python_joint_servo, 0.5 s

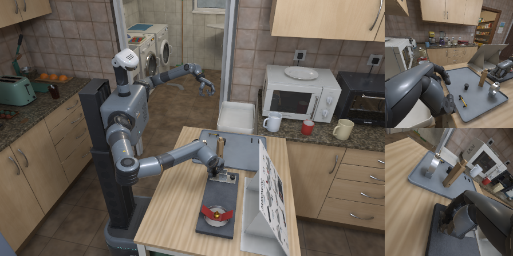R joints 51 80 -55 116 100 -49 -23, 539 -196 54, -1 -1 -100, 43 90 -1, 27, tips 17 25 124, 25 67 125, 6 69 125, -13 40 66. L joints -17 69 37 124 112 -65 20, 462 324 223, -1 -66 -75, -98 17 -13, 12, tips 17 -26 108, 26 -66 109, 6 -44 74, -13 -40 66. Torso joints 659. Base. Camera 551 -1178 1005, -10 82 -56, 99 12 0
right.servo_j([0.892, 1.397, -0.968, 2.020, 1.749, -0.861, -0.408])
right.gripper.move(0.027)
right.move_thumb(0.017, 0.025, 0.124)
right.move_index(0.025, 0.067, 0.125)
right.move_middle(0.006, 0.069, 0.125)
right.move_ring(-0.013, 0.040, 0.066)
left.servo_j([-0.300, 1.210, 0.652, 2.163, 1.947, -1.127, 0.352])
left.gripper.move(0.012)
left.move_thumb(0.017, -0.026, 0.108)
left.move_index(0.026, -0.066, 0.109)
left.move_middle(0.006, -0.044, 0.074)
left.move_ring(-0.013, -0.040, 0.066)
torso.move(0.659)
base.move(0.000, 0.000, 0.000)

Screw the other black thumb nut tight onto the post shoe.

right.servo_j([1.046, 1.049, -0.927, 1.537, 2.067, -1.582, -1.480])
right.gripper.move(0.017)
right.move_thumb(0.017, 0.030, 0.124)
right.move_index(0.024, 0.063, 0.125)
right.move_middle(0.006, 0.065, 0.125)
left.servo_j([-0.301, 1.210, 0.655, 2.165, 1.947, -1.127, 0.354])
left.move_index(0.025, -0.066, 0.109)
left.move_middle(0.006, -0.044, 0.075)
